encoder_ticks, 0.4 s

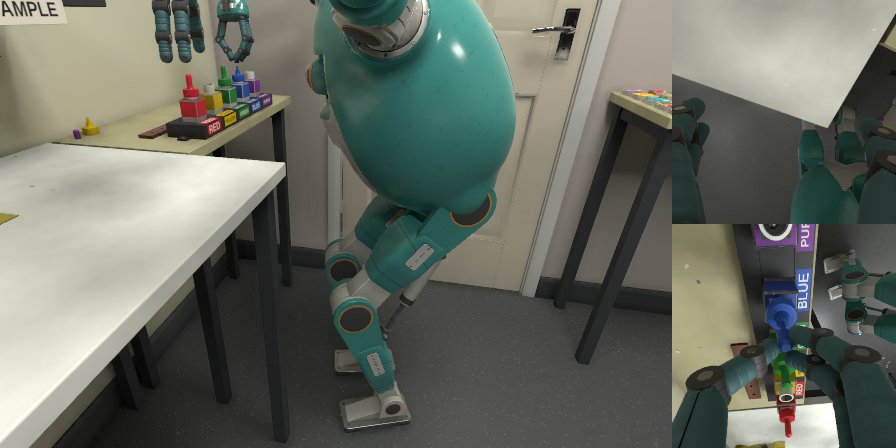R joints -9 102 55 119 -62 91 56, 369 -347 955, 2 23 -97, -95 30 6, 5, tips 0 -12 146, 12 12 147, -12 8 146. L joints 140 94 -79 129 -57 97 -22, 357 240 1015, 0 0 -100, 0 -100 0, 126, tips 0 75 145, 12 -74 147, -12 -74 147. Torso joints 366. Base. Camera 210 879 1056, -9 -88 -46, -100 10 1
1943,3212,2678,3396,1348,3082,2683,5,0,-12,146,12,12,147,-12,8,146,3642,3118,1146,3519,1396,3157,1795,126,0,75,145,12,-74,147,-12,-74,147,366,0,0,2048

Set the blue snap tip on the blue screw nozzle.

1927,3267,2648,3382,1353,3080,2687,4,0,-12,145,12,10,146,-12,8,146,3643,3117,1147,3520,1397,3157,1797,126,0,75,145,12,-74,147,-12,-74,147,366,0,0,2048
